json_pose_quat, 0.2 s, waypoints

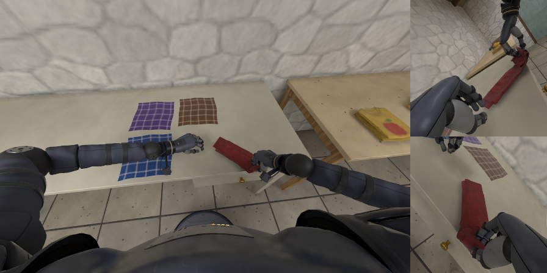R 341 -265 859, -8 -4 -100, 95 31 -8, 5, tips 16 39 124, 21 59 125, 4 58 125, -13 54 121, -27 56 109. L 452 -6 874, 18 -50 -85, -29 80 -53, 8, tips 15 -35 124, 21 -58 125, 4 -59 126, -12 -59 122, -28 -61 109. Base. Head -5 55. Camera 122 -6 1454, 57 -5 -82, -9 -100 0
{"right": {"position": [0.341, -0.265, 0.859], "rotation": [0.020, -0.585, -0.810, 0.038], "gripper": 0.005, "thumb": [0.016, 0.039, 0.124], "index": [0.021, 0.059, 0.125], "middle": [0.004, 0.058, 0.125], "ring": [-0.013, 0.054, 0.121], "little": [-0.027, 0.056, 0.109]}, "left": {"position": [0.452, -0.006, 0.874], "rotation": [0.046, -0.166, 0.947, -0.271], "gripper": 0.008, "thumb": [0.015, -0.035, 0.124], "index": [0.021, -0.058, 0.125], "middle": [0.004, -0.059, 0.126], "ring": [-0.012, -0.059, 0.122], "little": [-0.028, -0.061, 0.109]}, "base": [0.000, 0.000, 0.000], "head": [-0.087, 0.959]}

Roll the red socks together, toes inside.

{"right": {"position": [0.343, -0.263, 0.859], "rotation": [0.068, -0.577, -0.808, 0.102], "gripper": 0.000, "thumb": [0.016, 0.041, 0.122], "index": [0.021, 0.056, 0.124], "middle": [0.004, 0.057, 0.124]}, "left": {"gripper": 0.009, "middle": [0.004, -0.059, 0.125]}}
